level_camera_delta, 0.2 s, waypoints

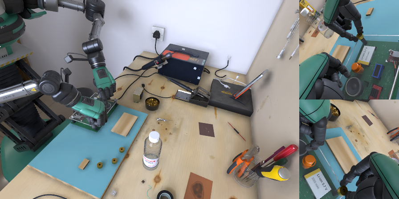R -159 496 441, 0 100 -1, 99 0 15, 0, tips 5 37 124, 24 52 126, 7 44 74, -10 41 66, -21 39 60. L -164 497 577, 1 100 -1, -52 1 86, 31, tips 15 -15 124, 15 -79 126, 6 -43 74, -10 -40 66, -22 -39 60. Base. Camera 558, 5 64 77, 100 -7 0

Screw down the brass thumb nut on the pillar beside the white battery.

R500501501500500500500t509501499i497498498m500500500l500500500 L500506501500500500498t500498500i500500500m500500500r500500500l500500500 B500500500
